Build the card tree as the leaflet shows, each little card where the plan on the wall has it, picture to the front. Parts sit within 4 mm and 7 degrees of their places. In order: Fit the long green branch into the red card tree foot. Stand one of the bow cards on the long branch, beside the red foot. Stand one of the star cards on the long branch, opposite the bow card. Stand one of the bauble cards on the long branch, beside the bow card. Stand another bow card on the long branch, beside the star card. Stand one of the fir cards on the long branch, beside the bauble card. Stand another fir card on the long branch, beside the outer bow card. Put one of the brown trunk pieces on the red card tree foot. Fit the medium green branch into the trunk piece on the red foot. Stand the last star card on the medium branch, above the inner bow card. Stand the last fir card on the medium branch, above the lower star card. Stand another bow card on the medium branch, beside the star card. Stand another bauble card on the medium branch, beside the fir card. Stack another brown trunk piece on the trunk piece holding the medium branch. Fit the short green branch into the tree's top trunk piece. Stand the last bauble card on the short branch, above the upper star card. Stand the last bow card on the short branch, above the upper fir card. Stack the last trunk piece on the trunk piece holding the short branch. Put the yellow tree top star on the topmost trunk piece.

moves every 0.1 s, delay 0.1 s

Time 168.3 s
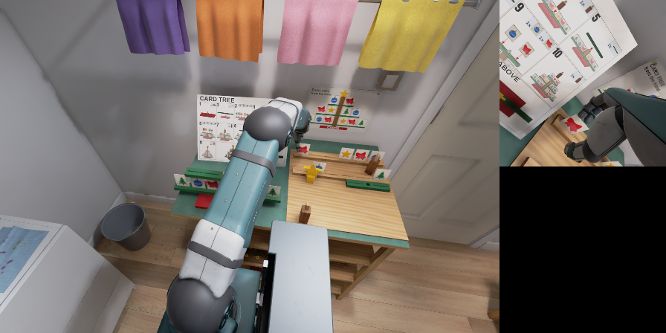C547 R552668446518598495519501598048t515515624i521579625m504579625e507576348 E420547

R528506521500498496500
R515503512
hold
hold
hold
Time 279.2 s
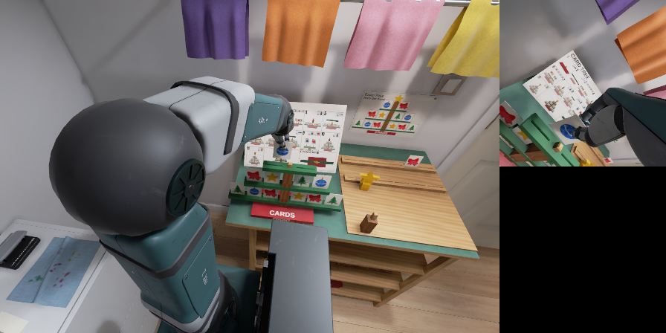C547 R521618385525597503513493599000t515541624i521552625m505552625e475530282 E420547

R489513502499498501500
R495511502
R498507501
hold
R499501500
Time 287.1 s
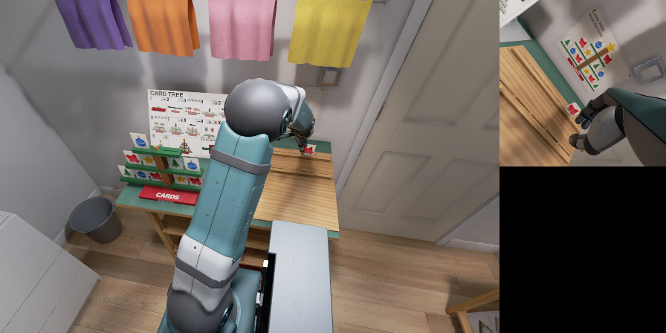C547 R548651419524597496517500598020t515530624i521564625m505564625e500549327 E420547

R511509521
R517514532
R521518539
R522519542
R522519542
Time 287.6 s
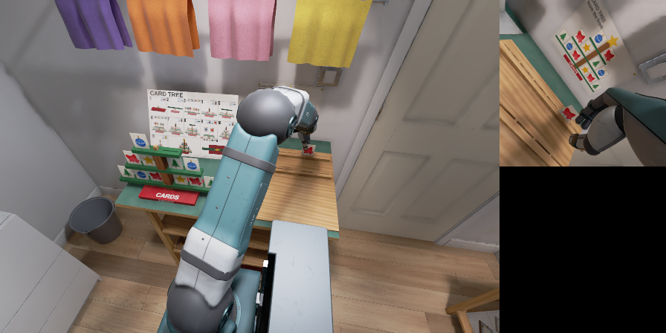C547 R554656431524597496517500598020t515530624i521564625m505564625e505560337 E420547

R521520541
R520523539
R517528532
R511531523
R505530512501500500500
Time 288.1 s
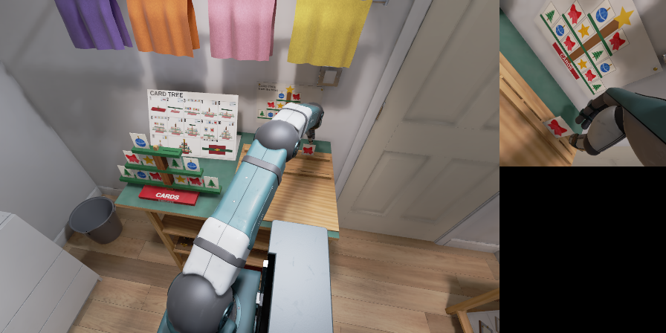C547 R565668451523597495517501598020t515530624i521564625m505564625e512586351 E420547

R501527505
R501521501
R501515500
R500508499
hold
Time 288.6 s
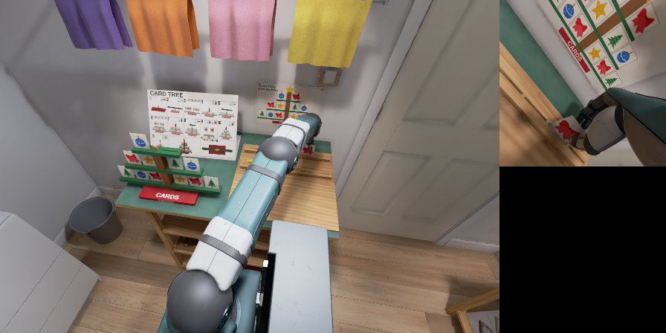C547 R567681454524597496518500598020t515530624i521564625m505564625e514599354 E420547

R500500500
hold
hold
Rt500505500i500495500m499495500
hold
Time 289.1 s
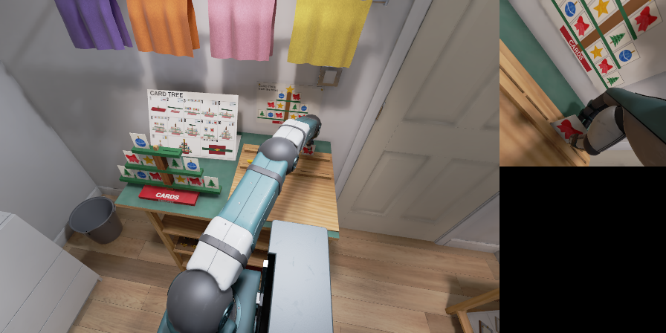C547 R567681454524597496518500598019t515530624i521564625m505564625e514599354 E420547

Ri500495500m500495500
Rt500504500i500495500m500495500
Ri500495500m500495500
Rt500504500i500494500m500495500
Rt500504500i500494500m500495500
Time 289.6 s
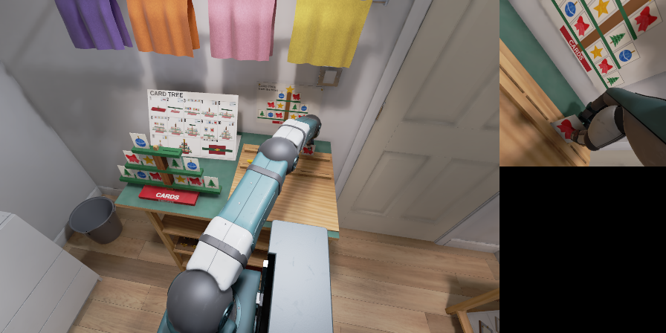C547 R567681454524597496518500598004t515537624i521556626m504556625e514599354 E420547

Rt500504500m500495500
R499498499t500504500
R498488496t500505498i500496498m500499499
R495476492t501511496i499492497m501498498
R488467481t502515493i499489495m501496497
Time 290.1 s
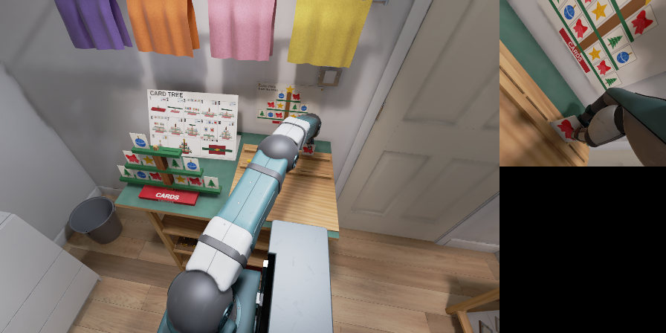C547 R566680453524597496518500598000t515539625i521552626m504552626e514597353 E420547

R481465469501500500500
R477465463t502514494m500494497
R477466461
R477467462500500500500
R477468462
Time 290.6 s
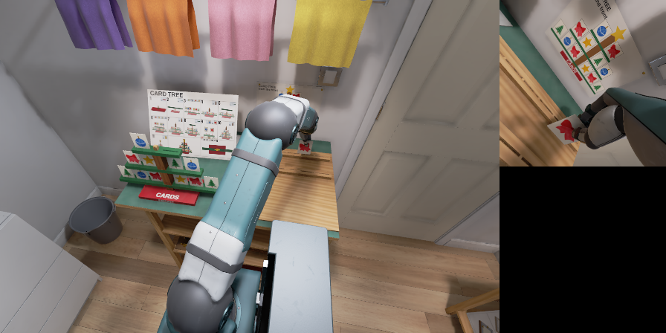C547 R557662439524597498517498598000t515540623i521550625m504552625e507568343 E420547

R476467462500500500500
R477467462500500500500
R477467462500500500500
R477468462
R477468462500500501500
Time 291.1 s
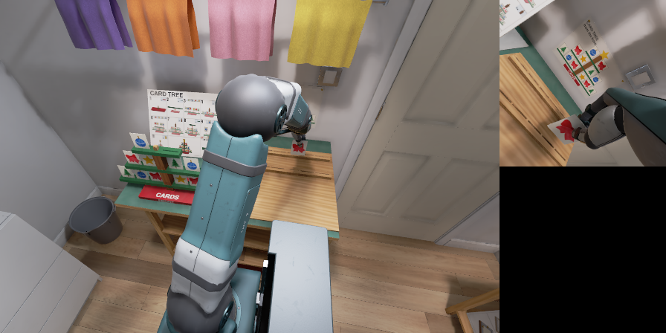C547 R544644417525597500517495598000t515540623i521550625m504552625e497546324 E420547

R477467462
R477467462500499500500
R477467462500499500500
R477467463
R478469464500500501500
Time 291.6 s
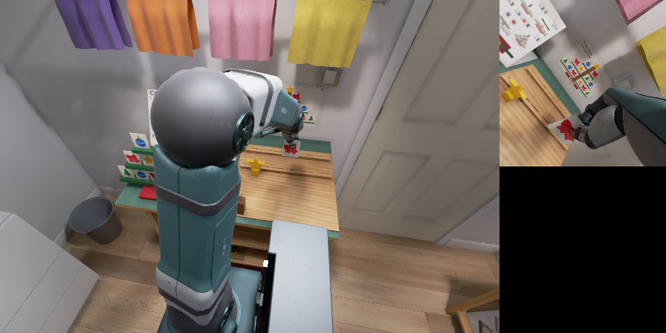C547 R532627397525597502516494598000t515540623i521550625m504552625e485534301 E420547

R481474470
R486481478500500500500
R493490489
hold
hold
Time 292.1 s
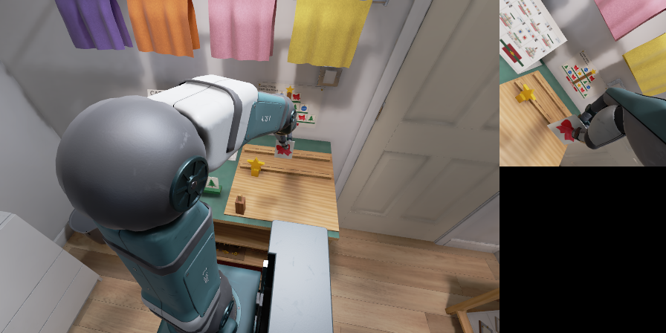C547 R524617386525597503516493598000t515540623i521550625m504552625e476530283 E420547

hold
R500499500
R500499500500500500500 B505500500
B514500500
B525500500
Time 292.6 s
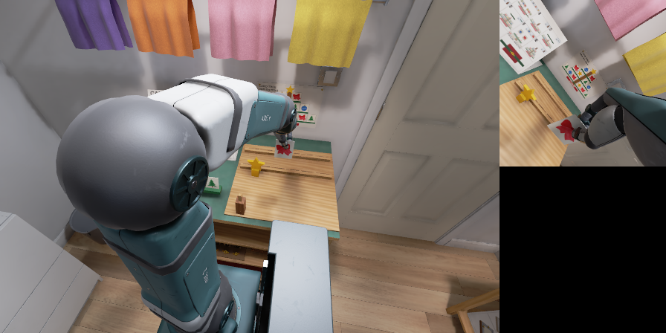C547 R524617386524597503516493599000t515540623i521550625m504552625e476530283 E420547

B535500500
B544500499
B552500499
B559500499
B565500499
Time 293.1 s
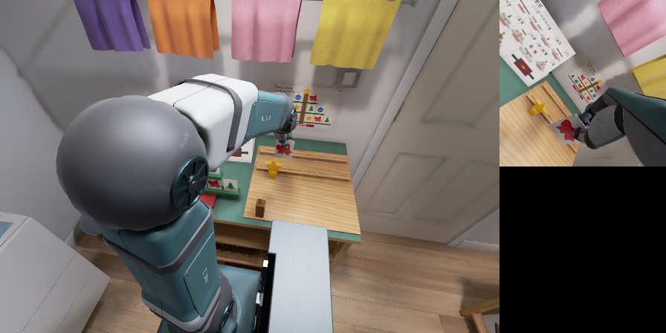C547 R524617386524597503516493599000t515540623i521550625m504552625e479530282 E420547

B568500498
B571500498
B571500498
B570500498
B566500499
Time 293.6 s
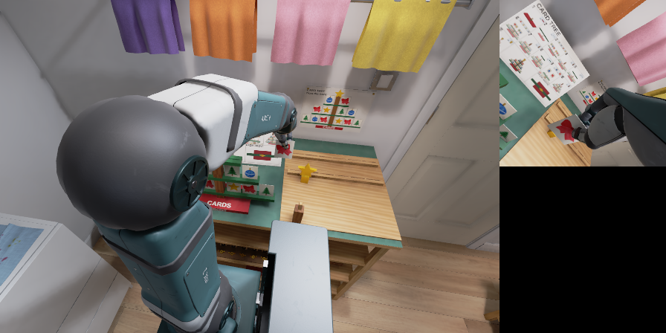C547 R524617386525597503516493599000t515540623i521550625m504552625e480530282 E420547

B562500499
B557500499
B550500499
B540500499
B531500499
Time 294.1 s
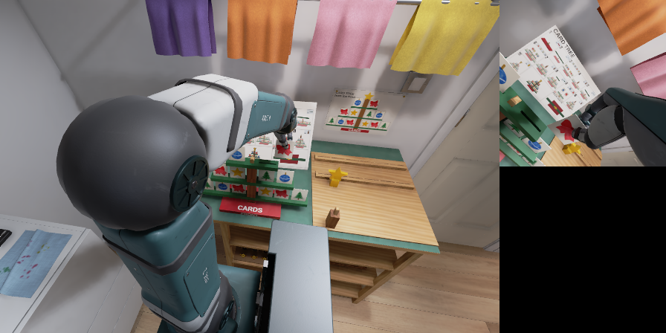C547 R525617386525597503516493599000t515540623i521550625m504552625e479530282 E420547

B521500500
B511500500
hold
hold
hold
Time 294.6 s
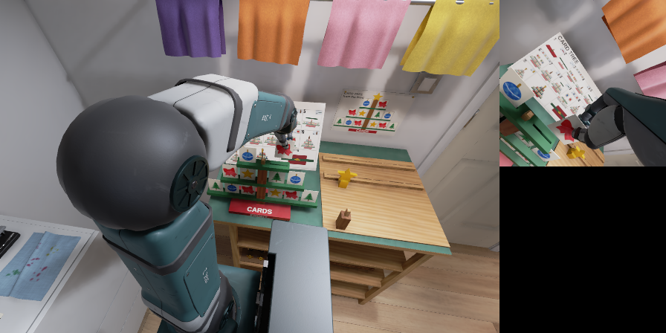C547 R525617386525597503516493599000t515540623i521550625m504552625e476530283 E420547

hold
hold
hold
hold
hold
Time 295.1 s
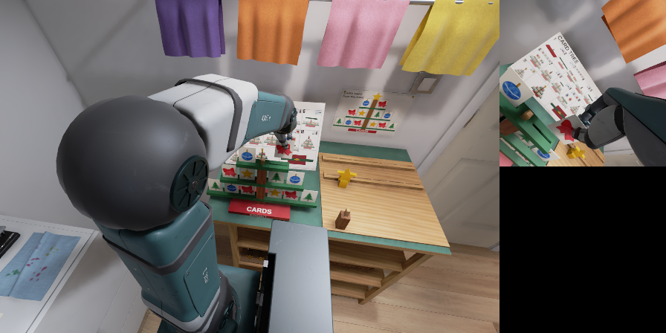C547 R524617386525597503516493599000t515540623i521550625m504552625e476530283 E420547

R496506501501500500500
R493512501502500501500
R493513501
R494510500
R497507501
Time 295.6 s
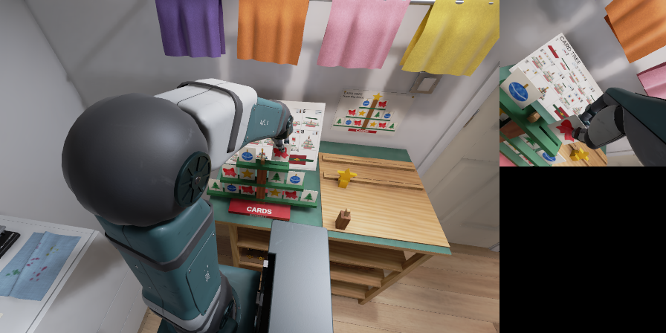C547 R522621386524597504516492598000t515540623i521550625m504552625e477530283 E420547

R499506500
hold
hold
R499500500
hold
R500500500500500500500
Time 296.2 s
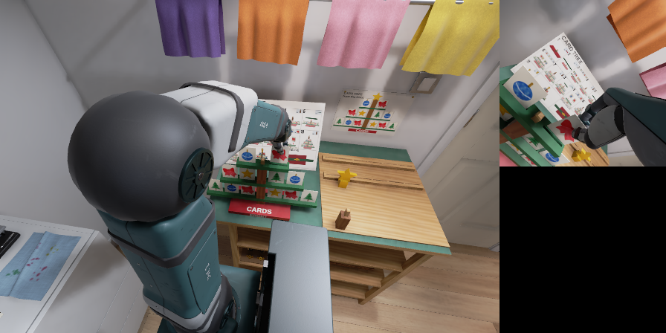C547 R522623386524597505516491598000t515540623i521550625m504552625e477530284 E420547

hold
R500501500
R500503500
R500505500
R500505500
R500505500
R500505500
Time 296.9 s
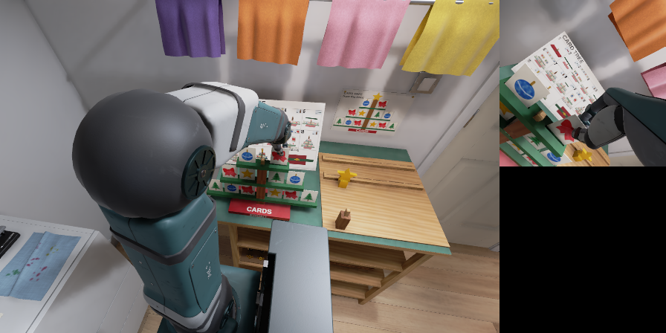C547 R522624386524597505516492598000t515540623i521550625m504552625e477531285 E420547

R500505500
R500505500
R500504500
hold
hold
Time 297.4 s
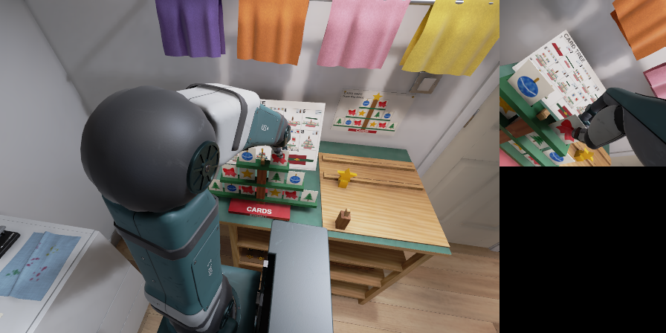C547 R522627386524597505516492598000t515540623i521550625m504552625e478531287 E420547

hold
Rt501507498i499495499m500497499
Rt500499500i500499500m500499500
Rt500498500i500502500m500502500
Rt500496500i500504500m500504500
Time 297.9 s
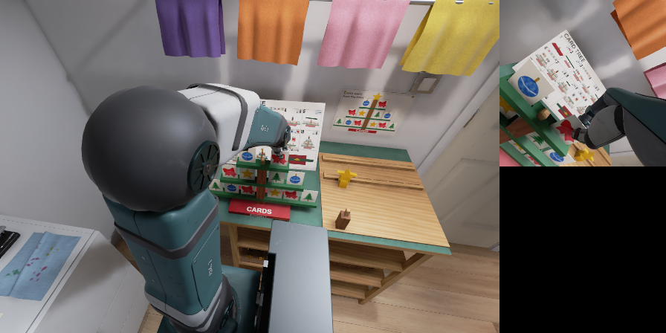C547 R522627386524597505516491598000t515538624i521550626m504552625e478531287 E420547

Rt500491500i501516500m500513500
Rt500476499i501532499m500520500
Rt500478500i500528498m500517500
Rt500486500i499517499m500516500
Ri499504500m500509500
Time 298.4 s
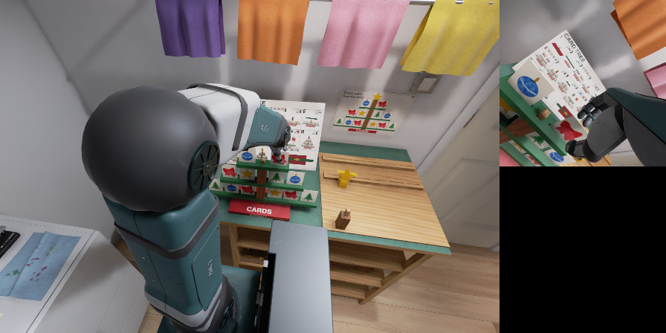C547 R522627386524597505516491598045t515516624i522578625m504572625e478531287 E420547

hold
hold
hold
Rt500501500
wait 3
R500494500
R500483500
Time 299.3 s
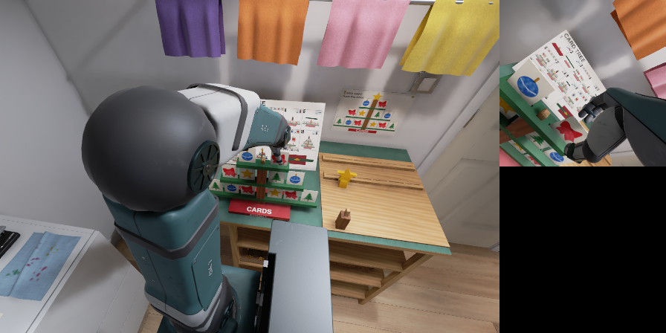C547 R522627386524597505516492598050t515514624i521580625m504579625e478531287 E420547

R502477492499500500500
R506477478496501499500
R509484470494502500500
R509493472494502500500
R507499481496502500500
